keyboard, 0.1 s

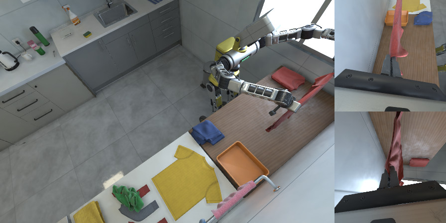R 599 894 491, 60 79 14, -56 28 78, 3. L 928 890 712, -48 68 -54, -53 26 80, 3. Base. Camera 1345, -12 86 50, 99 14 0

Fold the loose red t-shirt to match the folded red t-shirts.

R> d6 s7 k1 l1 z2 L> d6 s7 k1 l1 x3
